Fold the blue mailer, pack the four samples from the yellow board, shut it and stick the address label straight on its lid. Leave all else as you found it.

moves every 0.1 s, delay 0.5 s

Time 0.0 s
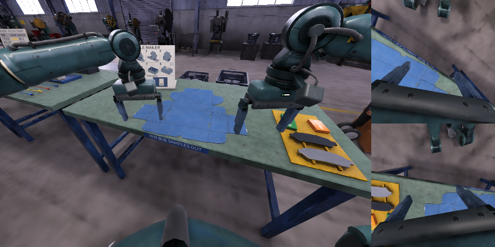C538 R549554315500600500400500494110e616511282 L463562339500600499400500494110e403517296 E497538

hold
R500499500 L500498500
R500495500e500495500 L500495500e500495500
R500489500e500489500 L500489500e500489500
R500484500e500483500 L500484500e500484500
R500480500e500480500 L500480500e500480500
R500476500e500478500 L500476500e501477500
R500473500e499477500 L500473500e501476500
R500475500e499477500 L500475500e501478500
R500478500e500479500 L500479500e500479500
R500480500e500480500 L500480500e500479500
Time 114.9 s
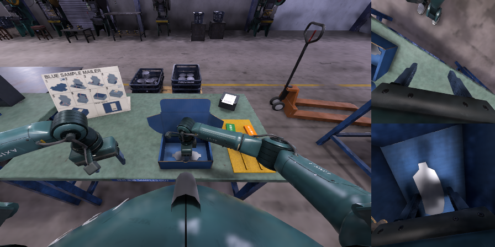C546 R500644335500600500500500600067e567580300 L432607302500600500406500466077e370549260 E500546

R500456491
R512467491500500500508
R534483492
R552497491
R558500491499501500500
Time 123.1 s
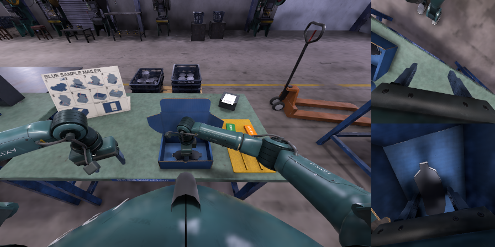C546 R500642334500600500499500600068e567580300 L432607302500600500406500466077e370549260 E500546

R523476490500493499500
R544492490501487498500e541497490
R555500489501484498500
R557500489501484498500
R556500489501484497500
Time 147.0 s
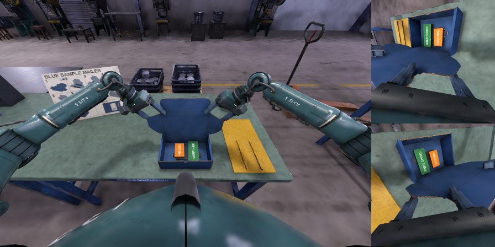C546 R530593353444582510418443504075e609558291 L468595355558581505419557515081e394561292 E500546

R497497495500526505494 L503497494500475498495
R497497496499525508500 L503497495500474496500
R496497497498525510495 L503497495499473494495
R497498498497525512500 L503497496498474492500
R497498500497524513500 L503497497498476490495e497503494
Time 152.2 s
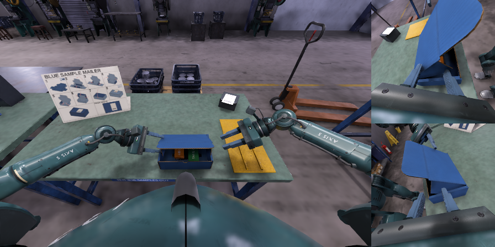C546 R537602326417556497507515599042e624563265 L473614331577560521487548413054e381574264 E500546

R503494494465511506500
R500495495466511506500
R498496495466511506500
R496497495465511506500
R494498494465511506500
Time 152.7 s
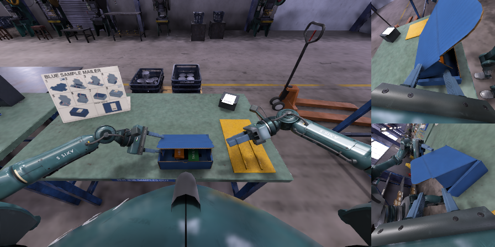C546 R541598322410540483519572567042e624563265 L473614331577560521487548413054e381574264 E500546

R493498494465511506500
R493498495465511506500
R493499495465511506500e504497492
R493500496468510506500e504496492
R495500497479507504500
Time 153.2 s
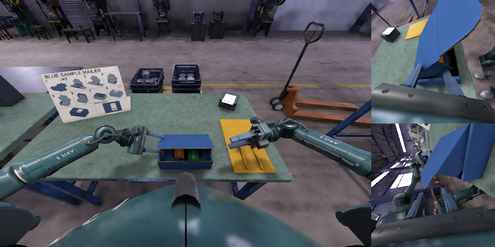C546 R541596320403518484518598507042e625564263 L473614331577560521487548413054e381574264 E500546

hold
hold
hold
R484499501
R467499502499500500500
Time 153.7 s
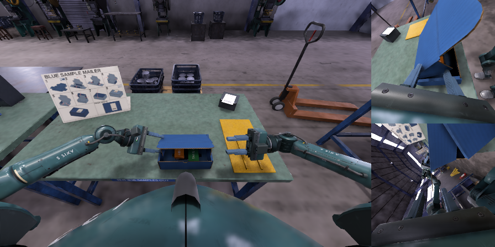C546 R537595317400501497502584445042e627564259 L473614331577560521487548413054e381574264 E500546

R457499501
R461499501
R476500500
R491500500
hold
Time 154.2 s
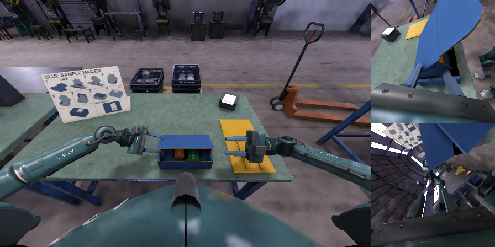C546 R535595317400500500500580440042e626565258 L473614331577560521487548413054e381574264 E500546

R501500500500500500460
R501500500500500500460
R500500500500500500460
R500500500
hold
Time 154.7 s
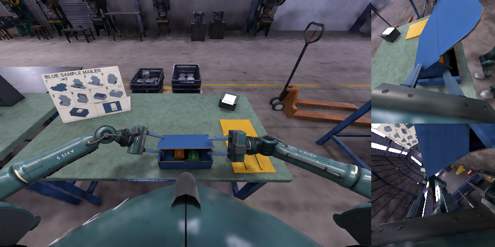C546 R520595317400500500500579439042e622570264 L473614331577560521487548413054e381574264 E500546

hold
hold
hold
hold
hold
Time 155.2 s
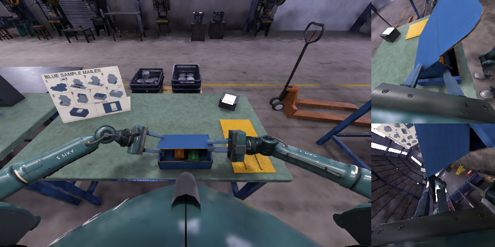C546 R520595317400500500500579439014e622570264 L473614331577560521487548413054e381574264 E500546

R500504498515500500500 L491490497
R500509495529500500500 L481479494499499501493
R500513494535500501500 L477472494500496504500
R500513496535500501500 L480471494500493508500
R500513499536500501500 L484472494499490513500
R500514500536500500500 L486475493499487515500
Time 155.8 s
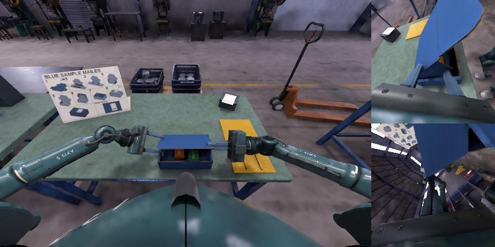C546 R520595317400500500500579439002e622570264 L473614331577560521487548413055e381574264 E500546

R500514502536500500500 L487476494499486516500
R500514504536500501500 L487476494499486515500
R500513506536500501500e491513499 L488476494499486515500
R500512507535500500500 L488476494499486516500
R500511509535500500500 L487476493498486516500
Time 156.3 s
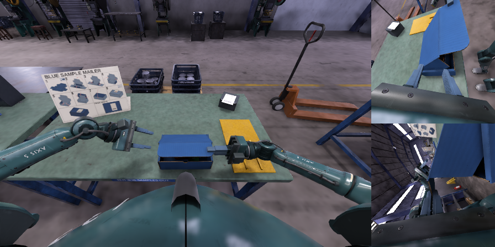C546 R520600315400500499500600491002e620576260 L464601328568568527489545412048e374562260 E500546

R500510509533501501500 L488477493499486515500
R499507506522501500500 L492485496499491510500
R499503503
hold
hold
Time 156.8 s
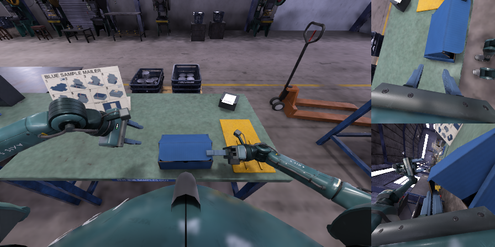C546 R520607317400500499499585552002e616583259 L457589324538584540499543410048e373556265 E500546

hold
hold
hold
L501501499
hold
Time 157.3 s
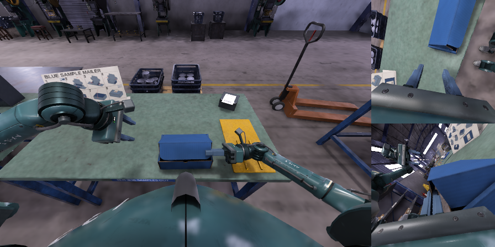C546 R520610319400500499499565576002e612586259 L453582323520588542505542409048e376555272 E500546

hold
hold
R499500501500500500512
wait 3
R512501501
R535501502
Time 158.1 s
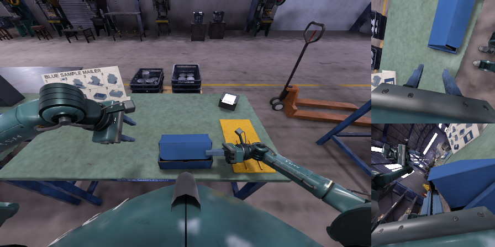C546 R520610319400500499499565576002e612586259 L454582322520589542505542409048e377556272 E500546

R547502511505498494486
R540504524513494486500
R527504536518491480500
R518505541520489478500
R514505542521489477500
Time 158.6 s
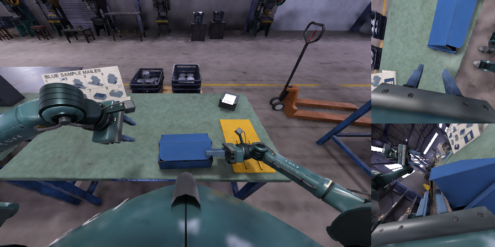C546 R521610319400500498499565576014e613586259 L454582322520589542505542409048e377556272 E500546

R513506543521489477500
R512506544521489476500
R511506546521489476500
R499508545517491481500
R480512541511495488500
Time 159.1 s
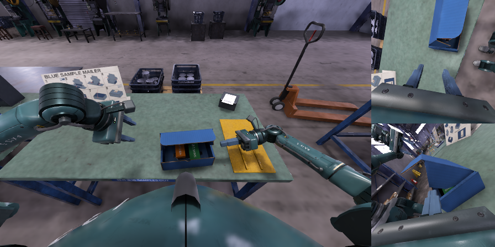C546 R539612332404526490503545589000e614578268 L454582322520589542505542409048e377556272 E500546

R463515536505498494500
R454515532
R462511523
R480506511501501500500
R495502502
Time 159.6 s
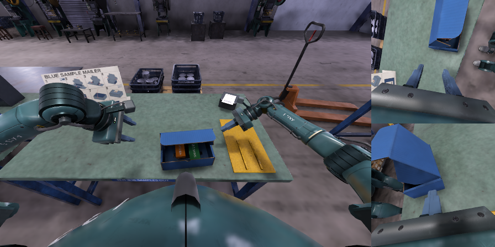C546 R543615355424564489495510599000e604570289 L454582322520589542505542409048e377556272 E500546

hold
hold
R487509501500495500500 L519499504500499500500
R476518501500491500500 L539498507500498500500e534513545
R473525495500492500500 L550497510500497500500
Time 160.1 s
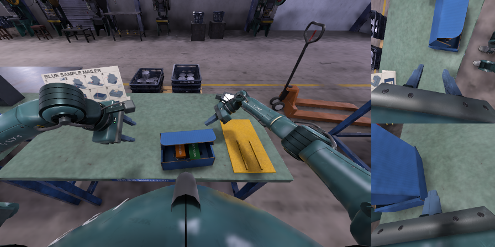C546 R526621369428569491493506600000e584569302 L454582322520589542505542409048e377556272 E500546

R481526487500496500500 L549497509500497500500
R490518483 L550496507500497500500
R497509484 L549497508500497500500e547496537
R501504490 L549497509500497500500e545488533
L548498508501498500500e543482528
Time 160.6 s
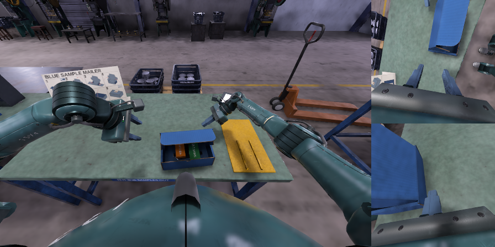C546 R521624369429569487487505599000e576569305 L462582324519589542506542409048e383559281 E500546

L548500508501498499500e543483523
L548504508500498499500e544490518
L546513506
L541523503
L525535493500500500500
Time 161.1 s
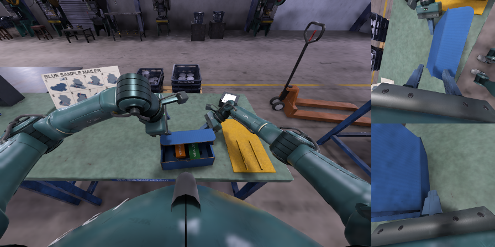C546 R516632362429569485484505599000e577574301 L487580329516589543511541410048e408559303 E500546

L510544484
L502546483
L500543489
R500500500 L499531501
L498519510
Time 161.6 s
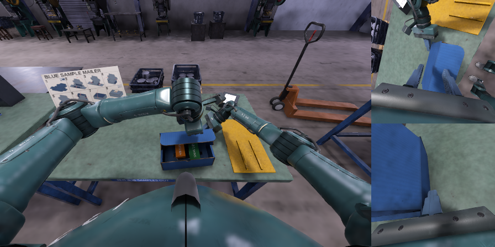C546 R516633362429569485484505599000e577574301 L511585332515589544514542410048e430556311 E500546

L498512515
L498510514
L498508514
L498506513
L498510507
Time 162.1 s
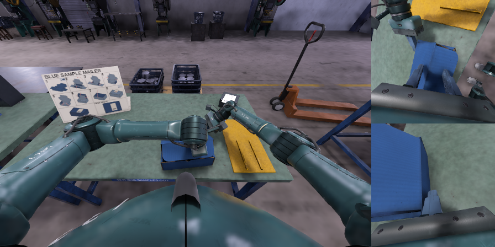C546 R516632362429569485484505599000e577574302 L514606326516589544514542410048e431566308 E500546

L499515500
L499519497
L500519496
L499515498
hold
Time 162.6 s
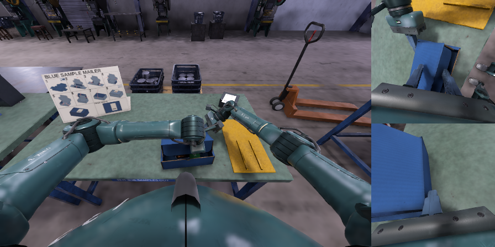C546 R516632362429569485484505599000e577574302 L513610332516589543514541410048e430567307 E500546

hold
hold
R515489512 L502501484493500499503
R532478524 L504501469487501499500
R545470523 L505508471489501499500
